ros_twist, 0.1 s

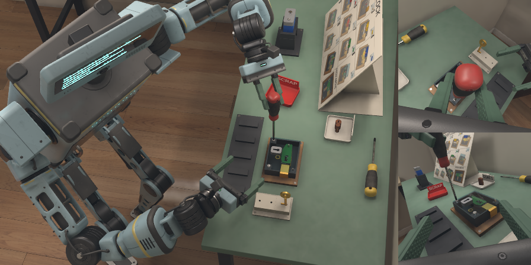R 548 121 941, 2 99 -14, 100 -2 0, 100. L 512 287 1050, 66 -33 -67, -45 -89 0, 33. Base. Camera 1153 -528 2355, -45 38 -81, 73 68 -9

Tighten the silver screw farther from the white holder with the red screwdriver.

right_twist: {linear: {x: 0.000, y: 0.000, z: 0.000}, angular: {x: 0.00, y: 0.00, z: 0.00}}
right_gripper: {position: 0.100}
left_twist: {linear: {x: 0.001, y: 0.000, z: 0.009}, angular: {x: 0.01, y: 0.00, z: -0.71}}
left_gripper: {position: 0.000}
cmd_vel: {linear: {x: 0.000, y: 0.000}, angular: {z: 0.00}}
